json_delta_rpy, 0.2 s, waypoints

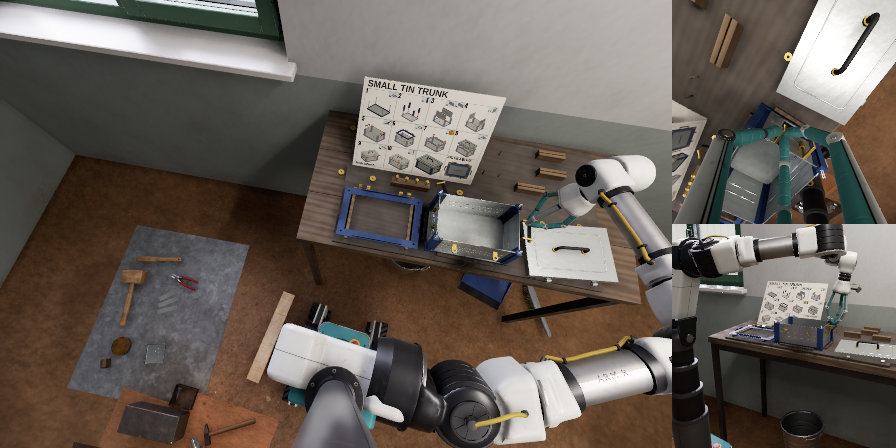R 554 -440 131, -4 15 -99, -99 -15 2, 1, tips 0 -9 199, 4 4 199, -4 3 199. Base. Camera 43 5 1048, 34 11 -93, 29 -96 -1

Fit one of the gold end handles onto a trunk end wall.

{"arm": {"position": {"x": 0.0, "y": 0.4, "z": -4.1}, "grip": 0.04, "thumb": {"thumb_x": 0.0, "thumb_y": 13.3, "thumb_z": -5.3}, "index": {"index_x": -14.6, "index_y": -10.1, "index_z": -7.5}, "middle": {"middle_x": 15.9, "middle_y": -10.2, "middle_z": -8.0}}, "base": {"forward": -0.3, "left": 0.5, "turn_left": 0.0}}
